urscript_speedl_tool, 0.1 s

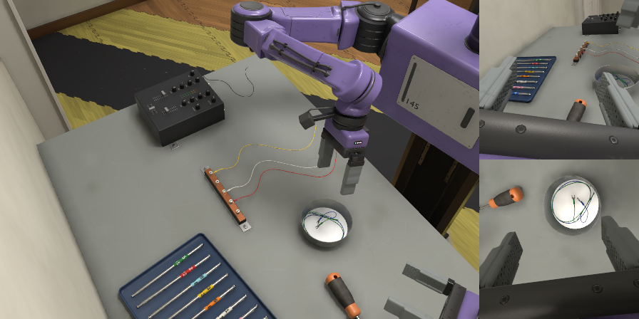R 185 814 586, -11 93 -35, -33 30 90, 94. L 268 797 326, -82 7 56, 55 35 76, 94. Base. Camera 991, -2 79 61, 100 3 0

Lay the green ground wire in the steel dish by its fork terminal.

halt
